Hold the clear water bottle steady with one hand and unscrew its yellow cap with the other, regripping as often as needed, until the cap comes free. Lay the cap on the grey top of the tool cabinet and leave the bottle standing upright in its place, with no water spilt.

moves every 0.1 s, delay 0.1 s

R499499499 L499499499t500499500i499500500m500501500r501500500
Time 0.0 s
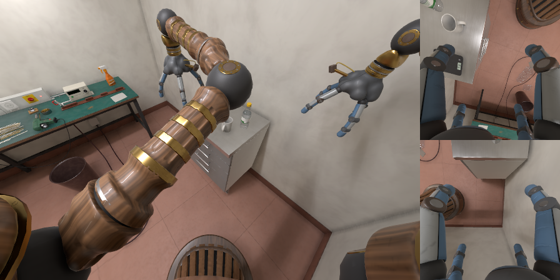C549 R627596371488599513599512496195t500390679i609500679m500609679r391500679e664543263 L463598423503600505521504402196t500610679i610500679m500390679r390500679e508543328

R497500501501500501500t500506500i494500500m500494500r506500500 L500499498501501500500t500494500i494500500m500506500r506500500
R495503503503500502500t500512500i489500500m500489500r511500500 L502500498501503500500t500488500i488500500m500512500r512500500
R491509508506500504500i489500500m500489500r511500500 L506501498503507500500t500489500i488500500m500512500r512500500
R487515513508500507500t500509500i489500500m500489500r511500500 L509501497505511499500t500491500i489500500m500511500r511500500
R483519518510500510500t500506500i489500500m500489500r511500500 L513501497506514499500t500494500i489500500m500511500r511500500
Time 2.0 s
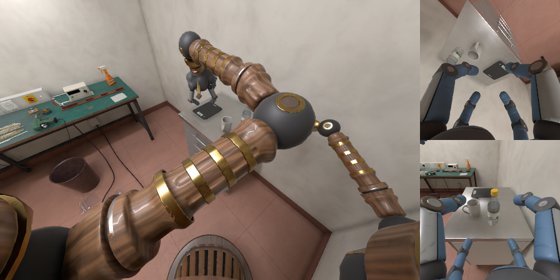C549 R589641420436527572566568532144t500418679i581500679m500581679r419500679e641636266 L495603420515590542426538445081t500555679i545500679m500455679r455500679e533548299

R481523520512501510500 L514501497507513504500t500487500i496500500m500504500r504500500e508507488
R484519516510501509500 L511501497506511504500t500497499i493500498m500507498r507500498e506506491
R488514512507501507500 L507501497505508503500t500489496i481500493m500519493r519500493e505507493
R491509508505501504500 L505501498503505502500t500497499i497500499m500503499r503500499
R495503504 L502500499502502501500t500490498i491500497m500509497r509500497
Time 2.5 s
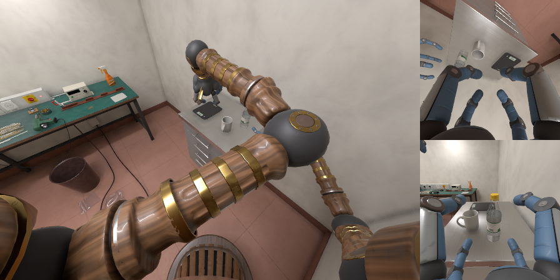C549 R582650429434505575556571544144t500418679i581500679m500581679r419500679e623652272 L501605420518586548414537464052t500540677i532500675m500468675r468500675e537552294

R498501500501501501500 L500499499t500503502i510500504m500490504r490500504
L499499498t500502502
Lt500504502
Li504500501
hold
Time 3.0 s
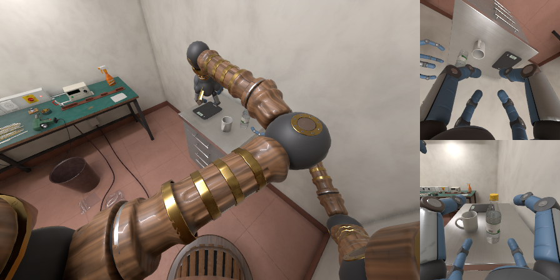C549 R582651429435504576555571544144t500418679i581500679m500581679r419500679e621653272 L502605420518586548414537465064t500542679i541500679m500459679r459500679e537552293

R498498499
R497497498 L497499498
hold
L498498498
hold
hold
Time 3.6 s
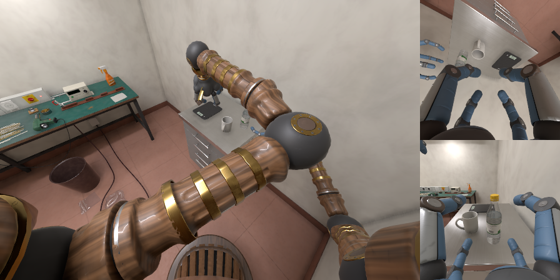C549 R581650429435504576555571544144t500418679i581500679m500581679r419500679e621653271 L501604420518586548414537465064t500542679i542500679m500459679r459500679e537552293

R497502502t500505500i498500500m500498500r502500500 L499500499500502500500
R495507507t500507500i496500500m500496500r504500500 L499499499500503501500
R491513514500500499500 L498499499501504502500
R489519520t500502500i496500500m500496500r504500500 L498500499501505503500
R485524524i496500500m500496500r504500500 L499500499501506504500
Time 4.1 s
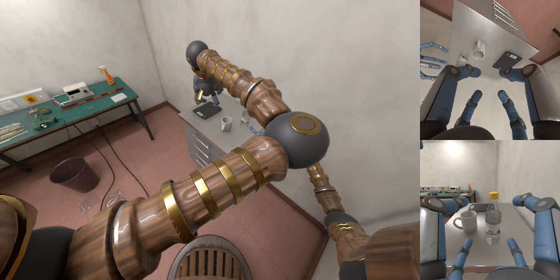C549 R579655434435504575556570544134t500424679i578500679m500578679r422500679e618653278 L501604420518586548412536469064t500542679i542500679m500459679r459500679e537553294

R483526527i496500500m500496500r504500500e485495531 L499499499502506504500
R482523525t500502500i496500500m500496500r504500500 L499499498502507503500
R484518522t500503500i496500500m500496500r504500500 L499498498501507503500e499500502
R485514517t500504500i495500500m500495500r505500500 L499498499501506504500
R487510513t500504500i495500500m500495500r505500500 L499499499502506504500
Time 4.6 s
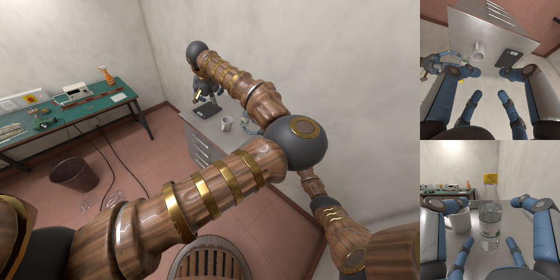C549 R571668448434504575555571544127t500426679i573500679m500573679r427500679e610651292 L501604419518586548406530482064t500542679i542500679m500459679r459500679e537554293

R491507508t500504500i495500500m500495500r505500500 L499499498502507503500
R494503505t500505500i495500500m500495500r505500500 L499499498501507503500
Rt500505500i495500500m500495500r505500500 L498499499501507504500
Rt500505500i495500500m500495500r505500500 L498499499502507504500
Rt500505500i495500500m500495500r505500500 L499499499502506504500
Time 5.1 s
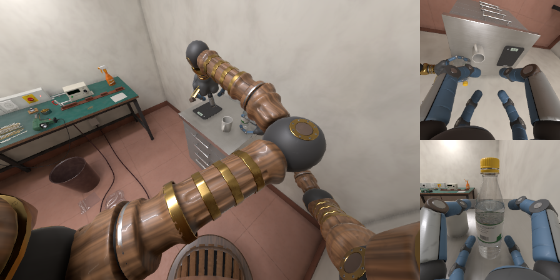C549 R567671452435504576556570544113t500433679i566500679m500566679r434500679e607650295 L501604419518586548403523495064t500542679i542500679m500459679r459500679e538556294

R499499498t500505500i495500500m500495500r505500500 L499500498501506504500e499500502
Rt500505500i494500500m500494500r506500500 L499500498501507503500
Rt500506500i494500500m500494500r506500500 L499499499501507503500
Rt500506500i494500500m500494500r506500500 L498499499501506504500
Rt500506500i494500500m500494500r506500500 L499499499501505503500
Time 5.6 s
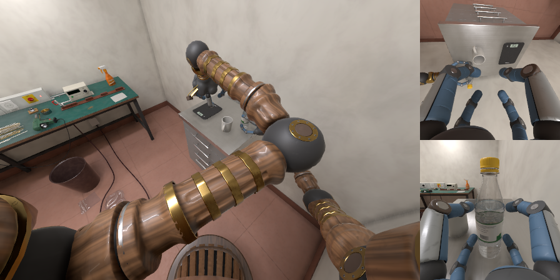C549 R568671452435504576556570544098t500441679i558500679m500558679r442500679e607650295 L501604419518586548402516508064t500542679i542500679m500459679r459500679e538556294

Rt500506499i494500499m500494499r501500499 L499499499501504502500
Rt500502499i499500499m500499499 L498499499501503501500
Rt500506498i491500497m500491497r510500497
Rt500512497i483499495m499483495r520500495
Rt500517495i476499493m499476493r526501493
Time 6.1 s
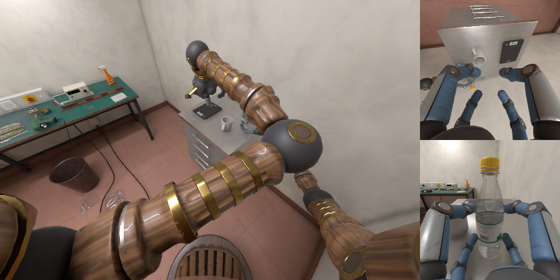C549 R567671452435504576556570544088t500445679i554501678m501553678r445499678e607650295 L501604419518586548402513514064t500542679i542500679m500459679r459500679e538557294

Rm498479494r522502494
Ri481496495r518505495
Ri482494495m495482495
R499497499i483493495 L500499498500501501500
R498493498500499500500r517506495 L503500496499503502500
